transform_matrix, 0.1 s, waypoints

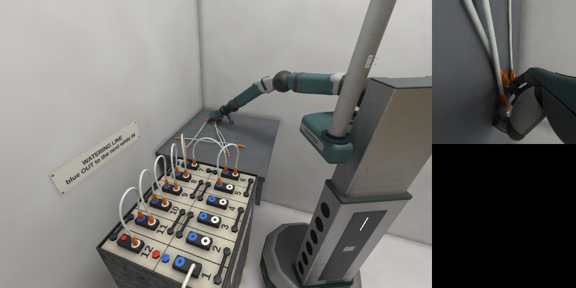R 680 516 842, 67 -8 -73, 12 99 0, 2, tips 18 34 105, 20 58 107, 6 44 70. Base. Camera -616 619 1479, 84 -7 -54, -8 -100 -1
matrix: -0.729 0.119 0.674 0.680 0.088 0.993 -0.081 0.516 -0.678 0.000 -0.735 0.842; gripper: 0.002; thumb: 0.018 0.034 0.105; index: 0.020 0.058 0.107; middle: 0.006 0.044 0.070
base: 0.000 0.000 0.000

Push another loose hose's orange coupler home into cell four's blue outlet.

matrix: -0.728 0.121 0.675 0.680 0.088 0.993 -0.082 0.516 -0.680 0.000 -0.734 0.846; gripper: 0.000; thumb: 0.019 0.044 0.100; index: 0.021 0.048 0.101; middle: 0.006 0.044 0.068
